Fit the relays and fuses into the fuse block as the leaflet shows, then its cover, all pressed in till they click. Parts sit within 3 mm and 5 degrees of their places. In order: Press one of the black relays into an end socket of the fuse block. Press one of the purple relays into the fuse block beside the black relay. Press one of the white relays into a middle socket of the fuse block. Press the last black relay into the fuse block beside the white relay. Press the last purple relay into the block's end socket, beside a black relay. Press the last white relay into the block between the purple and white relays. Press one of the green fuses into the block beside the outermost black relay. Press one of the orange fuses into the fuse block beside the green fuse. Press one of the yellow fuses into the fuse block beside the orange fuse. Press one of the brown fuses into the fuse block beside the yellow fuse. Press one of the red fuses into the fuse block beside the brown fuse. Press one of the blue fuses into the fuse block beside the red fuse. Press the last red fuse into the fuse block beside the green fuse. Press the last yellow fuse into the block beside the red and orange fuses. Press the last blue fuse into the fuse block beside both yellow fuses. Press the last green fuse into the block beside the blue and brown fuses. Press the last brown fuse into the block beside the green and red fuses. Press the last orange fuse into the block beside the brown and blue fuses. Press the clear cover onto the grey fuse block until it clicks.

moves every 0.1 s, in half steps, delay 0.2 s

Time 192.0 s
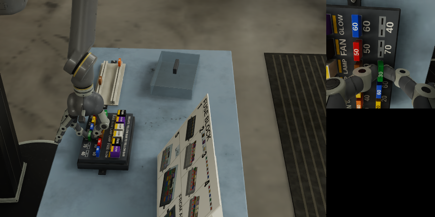C539 R442775555500600500400500506002t500486674i530599675m500511676r470595676e443625612

R497494499
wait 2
R497496499t500511495m500483492
R497498499t500501500m500499500
Rt500499500m500501500
R497496499t500499500m500502500
R497484499
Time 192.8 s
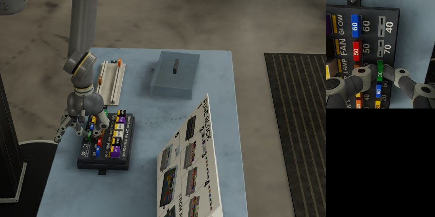C539 R441775555500600500400500506005t500484675i530599675m500512677r470595676e443625612

R499466503t500501499m500499499
R499446521t500496499i500507496m500506500r500508496
R499440540t500495500i500515491m500507501r500517491
R501460568t500495501i500519487r500517490
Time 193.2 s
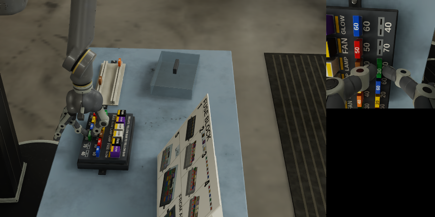C539 R441770555500600500400500506007t500483675i530599675m500513677r470595676e442619616

R502484590i500516488m500504501r500516489
R503498600t500498501i500510492r500514490e494466549
R503500600i500507494e493470547
R501500601r500506495e495474551
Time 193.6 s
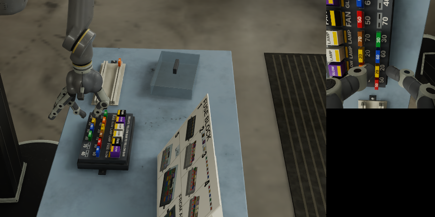C539 R441762572500600499400500506018t500478676i530619662m500520678r470615664e440609627

R501500601r500502498e496478553
R503502600r500502498
R502502598r500504496
R503500600
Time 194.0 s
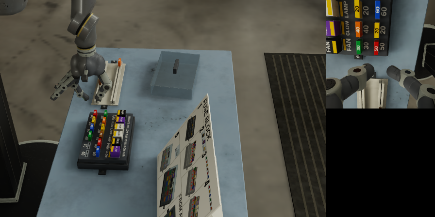C539 R441762594500600499400500506020t500477676i530624657m500520678r470622660e439603639

R501500601
R501500601r500504496
R502502598r500503497
R502508594
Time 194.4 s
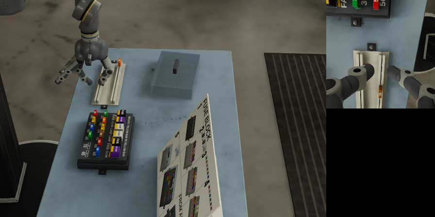C539 R442762617500600499400500506020t500477676i530624657m500521678r470622660e437599652

R500516586
R501534559
R502550532502498499500
R501554513r500503497
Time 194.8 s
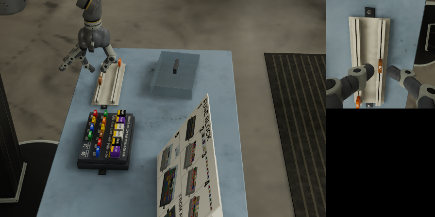C539 R442765637500600499400500506020t500477676i530624657m500521678r470621660e438602663

R501548502
R500542500
R499536498r500503497
R500520500
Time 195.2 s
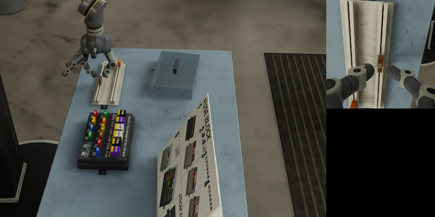C539 R442776639500600500400500506020t500477676i530624657m500521678r470620661e444614669

R500506500
Rr500503497
hold
Rt500504500m500496500r500506495
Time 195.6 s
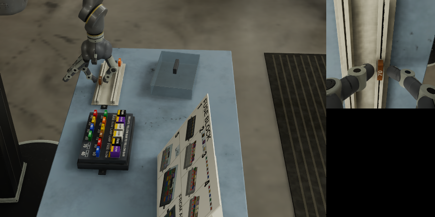C539 R442780639500600500400500506020t500477676i530624657m500521678r470619662e446618671

Rt500505500
Rt500505500m500495500
Rt500505500m500495500r500503497
Rt500505500m500495500
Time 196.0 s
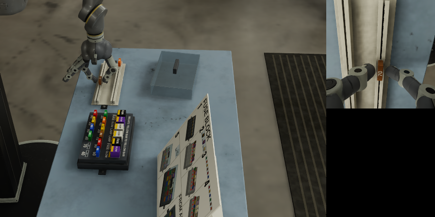C539 R442780639500600500400500506014t500480676i530624657m500517678r470623659e446618671

Rt500505500m500495500
Rt500501500m500499500
Rt500508496i500497503m500487494r500501499
Rt500516492i500493506m500474487r500498502
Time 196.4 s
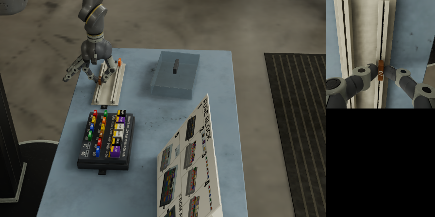C539 R442780639500600500400500506006t500485676i530624657m500514679r470622660e446617671

Rt500522488i500493506m500466480r500494505
Rt500521489i500492506m500467481r500492506
Ri500492506m500467481r500492506
Rt500521490i500492506r500494504
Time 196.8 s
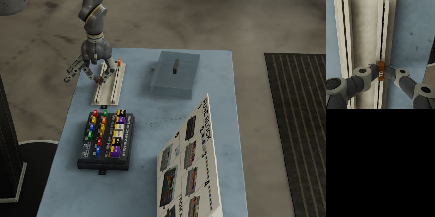C539 R442780639500600500400500506002t500487675i530618663m500512677r470617664e446618671

Ri500492505r500498501
Ri500492505
Ri500493504r500502498
R500496500i500492504
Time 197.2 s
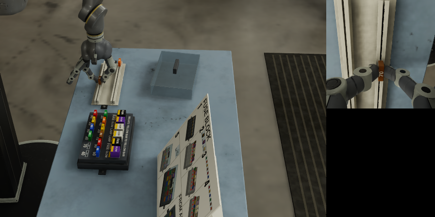C539 R442780639500600500400500506002t500487675i530608670m500512677r470605672e446618671

R500482500
R500464500i500494503
R499442498i500494502
R498426492
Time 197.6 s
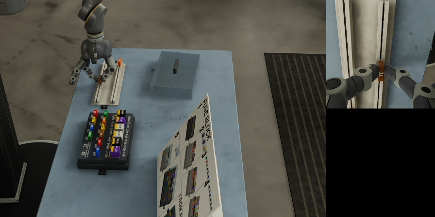C539 R442777639500600500400500506002t500487675i530600674m500512677r470602674e444613669

R498430468
R499446441
R499470417
R497490404
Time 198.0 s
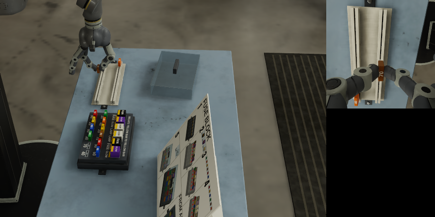C539 R442762634501600500400501505002t500487675i530594676m500512677r470602674e435597657

R499500399
R499500399
R498500397
R498500397
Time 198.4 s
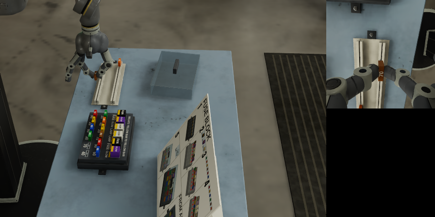C539 R442760613500600500400500506002t500487675i530594676m500512677r470602674e436598645

R499500399
R499500399
R499500399e503522446
R498500400e501524445
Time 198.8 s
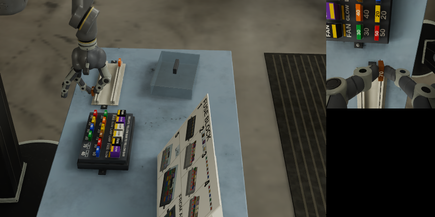C539 R442760590500600500400500505002t500487675i530594676m500512677r470602674e438604633

R498500400e502526446
R498498397497502499500
R499500399
R499504403
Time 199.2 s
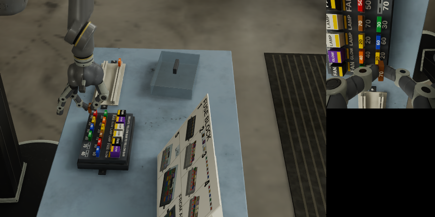C539 R441760568500600500400500506002t500487675i530594676m500512677r470602674e439610621

R500522423
R498540444
R500544471
R501538493
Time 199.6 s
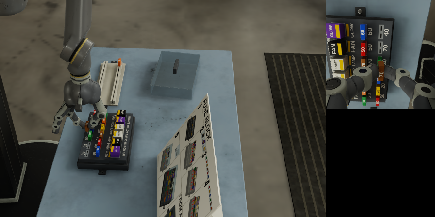C539 R441764548500600500400500506002t500487675i530594676m500512677r470602674e439619610

R501522502
hold
hold
R498500501
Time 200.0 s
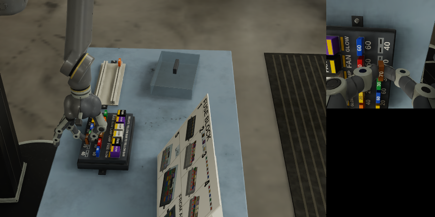C539 R441770546500600500400500506002t500487675i530594676m500512677r470602674e440623607

hold
hold
R499502498
R499506498
